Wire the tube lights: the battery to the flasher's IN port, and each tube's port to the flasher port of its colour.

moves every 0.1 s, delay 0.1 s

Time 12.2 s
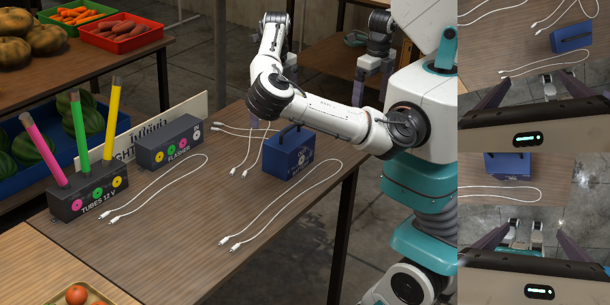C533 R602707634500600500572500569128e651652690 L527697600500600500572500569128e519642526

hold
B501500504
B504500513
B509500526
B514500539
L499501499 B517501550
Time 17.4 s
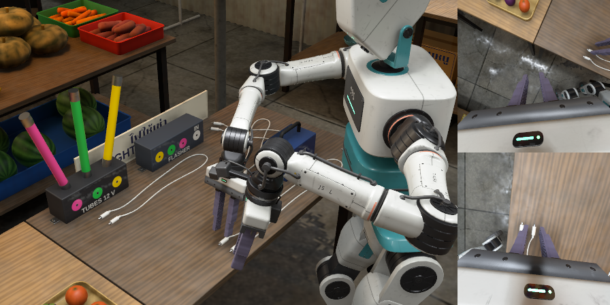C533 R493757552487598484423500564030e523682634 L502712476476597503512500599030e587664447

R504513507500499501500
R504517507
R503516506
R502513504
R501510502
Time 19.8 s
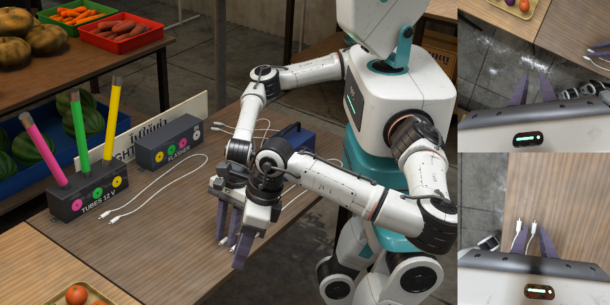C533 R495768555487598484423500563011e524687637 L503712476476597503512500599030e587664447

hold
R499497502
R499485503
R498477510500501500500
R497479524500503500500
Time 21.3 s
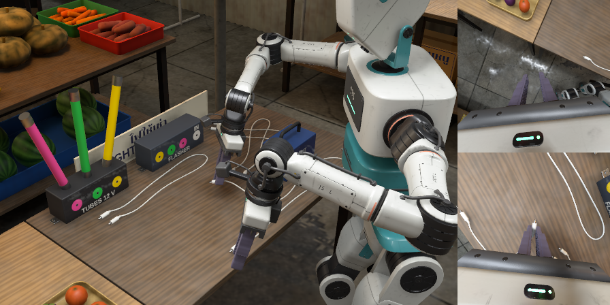C533 R489752610478598497486500599010e532677681 L502712476476597503512500599030e587664447

R495498551501525500500
R495499551500525500500
R495500552500525500500
R494500552501525500500e517496521
R494500551501525500500e516495518 Le500495501
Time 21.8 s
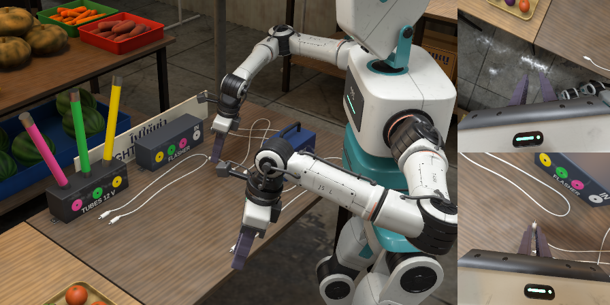C533 R486752638479598507534500594010e542676695 L502712476476597503512500599030e587664447

R494501551500524500500
R493503551500520500500 L500499500
R492505550501514500500
R492507545501509500500
R492509538
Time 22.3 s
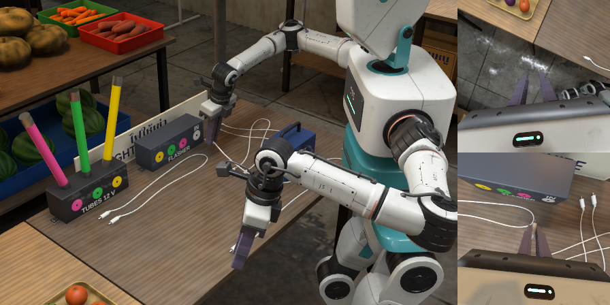C533 R482754663483598514562500579010e549676702 L502712476476597503512500599030e587663447

R492509527
R493509516
R496507508
R498503503
R499500501500501501500
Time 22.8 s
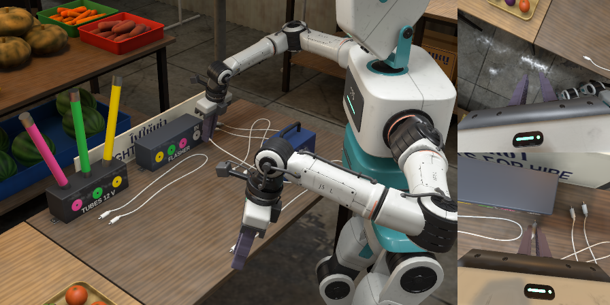C533 R479758674483598514563500578010e552677705 L502712476476597503512500599030e587663447

hold
R500500499500500500500
hold
hold
hold
R496500500
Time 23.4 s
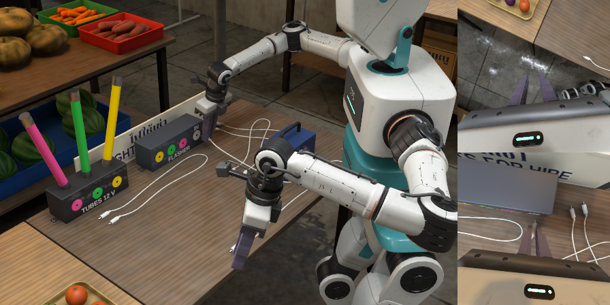C533 R479758674483597514564500577010e552678705 L502712476476597503512500599030e587663447

R492500500
R491500502
R492500504
R492500507
R492500508500500501500
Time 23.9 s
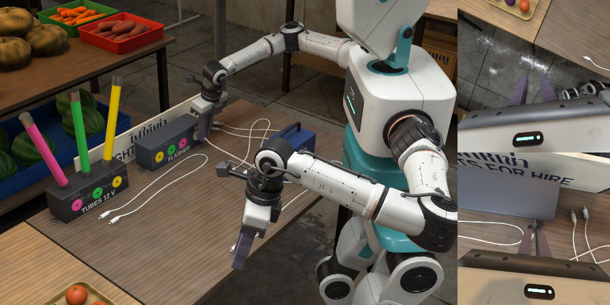C533 R475758675483598514564500577010e550678703 L502712476476597503512500599030e587663447

R490500508501500502500
R488500509
R488500510
R489500508
R495500504
